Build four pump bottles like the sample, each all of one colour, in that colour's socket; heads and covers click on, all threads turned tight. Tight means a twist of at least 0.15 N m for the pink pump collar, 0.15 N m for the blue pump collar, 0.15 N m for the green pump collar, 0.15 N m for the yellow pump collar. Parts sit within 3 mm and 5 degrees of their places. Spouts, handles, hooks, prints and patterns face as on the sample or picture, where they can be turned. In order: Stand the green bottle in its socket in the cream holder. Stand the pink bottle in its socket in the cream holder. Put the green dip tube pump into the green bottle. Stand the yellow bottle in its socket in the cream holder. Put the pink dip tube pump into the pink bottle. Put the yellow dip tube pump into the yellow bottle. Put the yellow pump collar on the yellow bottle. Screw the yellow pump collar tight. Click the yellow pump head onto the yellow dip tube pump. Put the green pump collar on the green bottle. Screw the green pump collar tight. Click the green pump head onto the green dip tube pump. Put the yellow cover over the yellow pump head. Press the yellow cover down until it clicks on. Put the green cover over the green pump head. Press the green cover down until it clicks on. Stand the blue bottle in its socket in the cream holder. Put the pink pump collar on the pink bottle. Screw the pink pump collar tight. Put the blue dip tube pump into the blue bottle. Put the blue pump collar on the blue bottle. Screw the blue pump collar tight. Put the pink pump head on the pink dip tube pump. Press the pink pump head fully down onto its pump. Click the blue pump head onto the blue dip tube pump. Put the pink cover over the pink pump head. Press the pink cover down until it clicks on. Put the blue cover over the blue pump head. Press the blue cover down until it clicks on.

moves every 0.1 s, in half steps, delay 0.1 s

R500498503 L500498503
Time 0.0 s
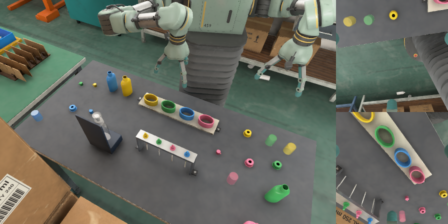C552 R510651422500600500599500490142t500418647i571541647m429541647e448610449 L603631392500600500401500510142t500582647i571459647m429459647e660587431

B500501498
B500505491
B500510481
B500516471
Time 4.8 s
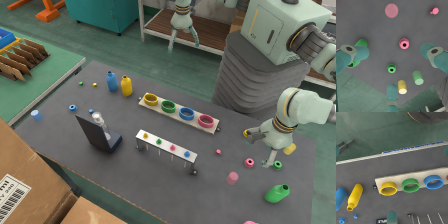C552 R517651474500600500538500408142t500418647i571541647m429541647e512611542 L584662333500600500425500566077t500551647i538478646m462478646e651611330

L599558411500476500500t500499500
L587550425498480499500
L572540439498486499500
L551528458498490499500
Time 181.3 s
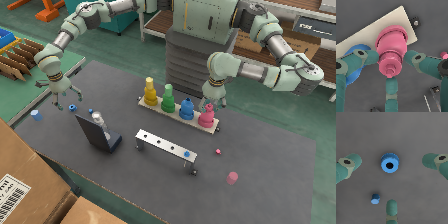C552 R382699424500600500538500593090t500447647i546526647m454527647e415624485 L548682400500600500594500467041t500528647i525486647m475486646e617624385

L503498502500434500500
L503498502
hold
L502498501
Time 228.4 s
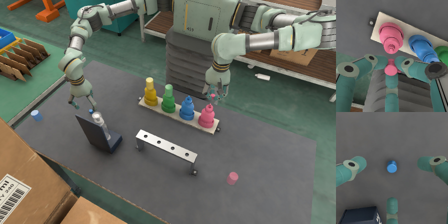C552 R406700419500600500592500539077t500453646i540523647m460523646e414630489 L548664400499600500410499457012t500513646i512492646m487492646e616584392

L499554504500524500500e479524485
L502554504500520500500
L502544504
L503534502
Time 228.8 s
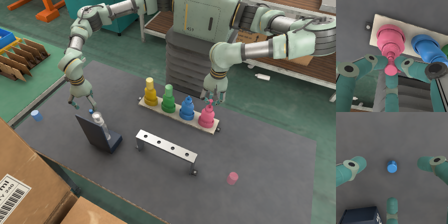C552 R406700419500600500592500539077t500453646i540523647m460523646e414630489 L548673400500600500406500467012t500513646i512492646m487492646e613588390

L502528501
L503530502t500489494i486509491m514507492
L503532502t500487493i483511490m516509491
Lt500485491i480512487m519511488
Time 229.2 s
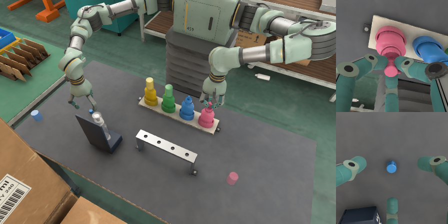C552 R406700419500600500592500539077t500453646i540523647m460523646e414630489 L548677400500600500405499468012t500512646i513493646m488492645e612590389

Lt500482490i477513485m522513486
L503508500t500481489i475513483m523514484
Lm522514485
Li477511485m521515485
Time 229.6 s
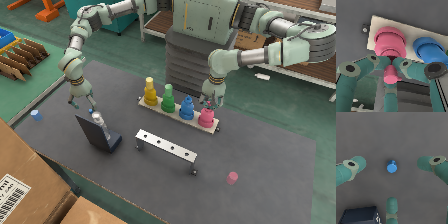C552 R406700419500600500592500539077t500453646i540523647m460523646e414630489 L548679400499600500405499468007t500510645i510495645m489492645e612592388

Lt500487493i483508490m516511490
L504504501t500496498i494503497m506504497
L504502501t500501500i501499500m500499500
Lt500503500i502499500m498499500
L505500504t500503500i503498500m498498500
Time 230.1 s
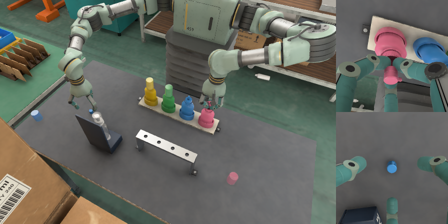C552 R406700419500600500592500539077t500453646i540523647m460523646e414630489 L548679400500600500405500468009t500511645i511495645m488491645e612592388

Lt500504500i503498500m497498500
L504498505t500508502i506495502m494497502
L504496505t500509502i507494502m492497502
L504490505t500506502i508494503m491497503
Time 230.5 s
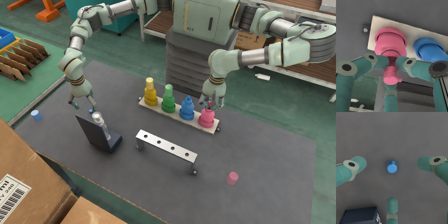C552 R406700419500600500592500539077t500453646i540523647m460523646e414630489 L548679400500600500405500468016t500516645i513494644m486490644e612592388

L505474504t500502501i507494503m495499502
L503456502m500501500
L503444502i500500501m503502500
L503444502i498502500
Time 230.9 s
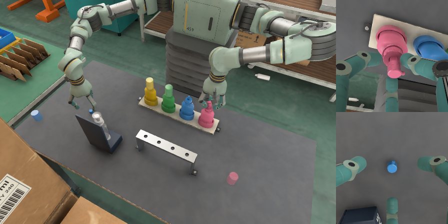C552 R406700419500600500592500539077t500453646i540523647m460523646e414630489 L548676400500600500405500468031t500521647i521487647m479488647e613590389

L502460501i497502499
L502478501
hold
hold
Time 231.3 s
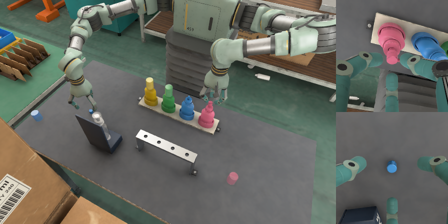C552 R406700419500600500592500539077t500453646i540523647m460523646e414630489 L549668401500600500405500468027t500521647i519489647m482489647e615586391

hold
Lt500495500i496503500m504502500
Lm505503500
Lt500495500i496503500m505503500
Lt500495500i495503500m505503500
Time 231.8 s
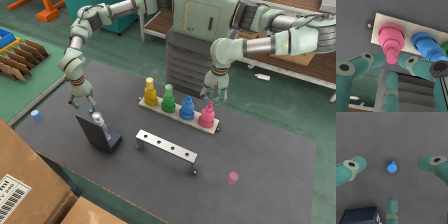C552 R406700419500600500592500539077t500453646i540523647m460523646e414630489 L548668400500600500405500468020t500517647i516491647m484491647e615586391

Lt500495500i495503500m505503500
Lt500495500i495503500m505503500
Lt500495500i495503500m505503500
L502498501t500495500i495503500m505503500
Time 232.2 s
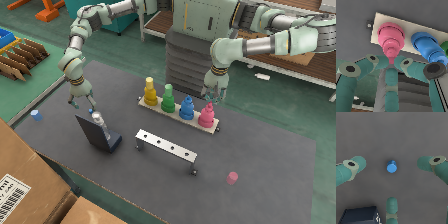C552 R406700419500600500592500539077t500453646i540523647m460523646e414630489 L548668400500600500405500468008t500511647i511494647m490494647e615586391

Lt500494500i495503500m505503500
Lt500497499i496502498m504502498
Lt500495497i493504496m507504496
L502500501t500494497m507505496
L502502501
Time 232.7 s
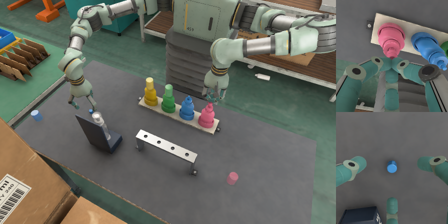C552 R406700419500600500592500539077t500453646i540523647m460523646e414630489 L548668400500600500405500468000t500507647i507496647m494496648e615586391

L502506501
L502512501
L503518502
L503522502
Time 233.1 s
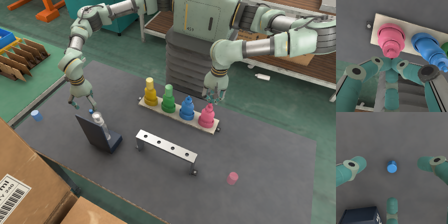C552 R406700419500600500592500539077t500453646i540523647m460523646e414630489 L548670400500600500405500468000t500507647i507496647m494496648e614587391

L503526502t500495497m507504496
L503532502t500492496i491505495m510506494
L503534502m509506495
R503498500 L503534502
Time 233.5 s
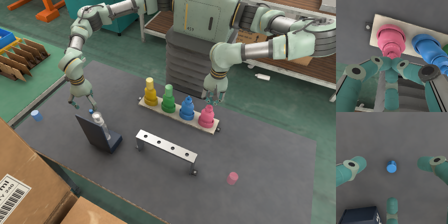C552 R406700419500600500592500539077t500453646i540523647m460523646e414630489 L548673400499600500405499468000t500507647i508496647m496497646e614589390

L503532502i489506494
L503532502t500491496i488506494m509506496
Lt500490495i486507493m510507495
Li485507492m511507494
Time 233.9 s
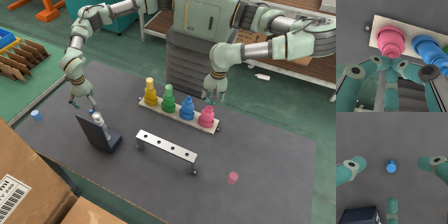C552 R406700419500600500592501539077t500453646i540523647m460523646e414630488 L548673400499600499405499468000t500507647i509496648m496497646e613589389

Lt500489494i484508491m512508493
L505528504t500488494i483509491m513509493
L505512504t500487494i482510490m513509492
L505492504t500486493i481510489m514510491e500492503
